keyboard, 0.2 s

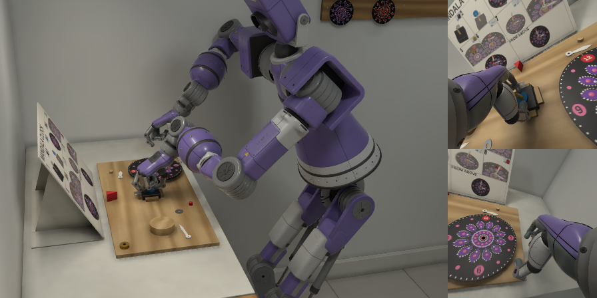R -191 862 1961, -3 98 -21, -99 0 15, 35, tips 16 13 111, 15 81 112, 6 44 74, -10 40 66. L -202 895 1694, 0 100 0, 90 0 43, 12, tips 17 -28 107, 18 -65 108, 6 -45 62, -10 -43 56. Base. Camera 921, 1 40 92, 100 -3 0

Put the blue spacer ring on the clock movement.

R> x1 L> x12 thumb 0 2 1 index 0 -2 1
